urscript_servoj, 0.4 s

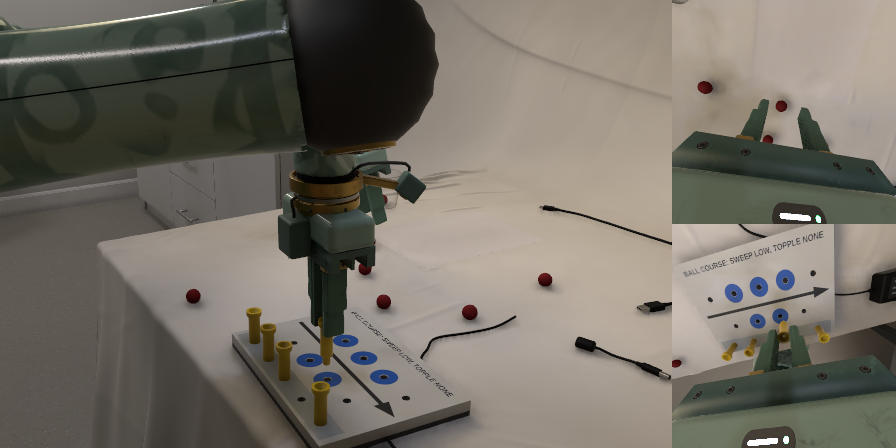R joints 115 23 -109 106 -110 88 -134, 484 -72 835, 0 0 -100, 14 -99 0, 17. L joints 93 40 -82 68 98 -88 63, 687 322 802, 26 4 -96, 13 -99 0, 42. Torso joints 200. Base. Camera 281 -691 1168, 31 89 -34, 95 -32 0
servoj([2.0139, 0.4057, -1.8967, 1.8463, -1.9256, 1.5296, -2.3302]) # right
rq_move(216) # right
servoj([1.6149, 0.6996, -1.4327, 1.1845, 1.7084, -1.5370, 1.0911]) # left
rq_move(157) # left
set_torso([0.200])
set_base([0.000, 0.000, 0.0000])

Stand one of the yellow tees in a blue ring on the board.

servoj([1.9736, 0.2566, -1.8948, 1.5562, -1.8805, 1.5288, -2.4719]) # right
rq_move(229) # right
servoj([1.6153, 0.6999, -1.4328, 1.1858, 1.7086, -1.5377, 1.0923]) # left
set_base([0.000, 0.000, -0.0001])
